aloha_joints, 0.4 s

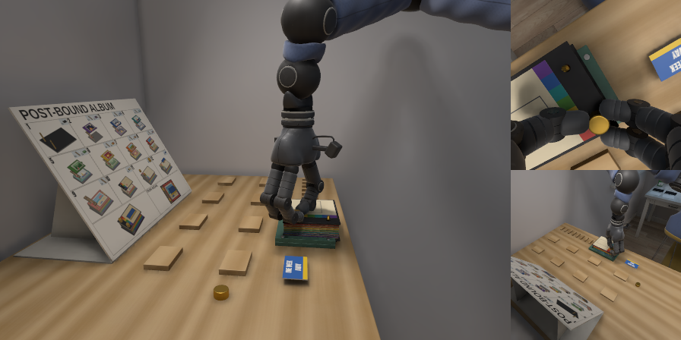R joints 119 46 -119 131 -71 10 95, 583 -231 47, 0 0 -100, 24 97 0, 9, tips 0 -17 158, 15 13 159, -15 16 160. Torso joints 594. Base. Camera 347 365 295, 46 -85 -23, -88 -48 -1
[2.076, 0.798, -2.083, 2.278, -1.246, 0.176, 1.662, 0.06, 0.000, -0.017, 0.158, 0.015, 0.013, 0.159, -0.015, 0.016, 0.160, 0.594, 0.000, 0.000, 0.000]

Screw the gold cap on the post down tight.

[2.064, 0.804, -2.064, 2.281, -1.257, 0.172, 2.456, 0.00, 0.000, -0.013, 0.156, 0.015, 0.010, 0.158, -0.015, 0.010, 0.157, 0.594, 0.000, 0.000, 0.000]
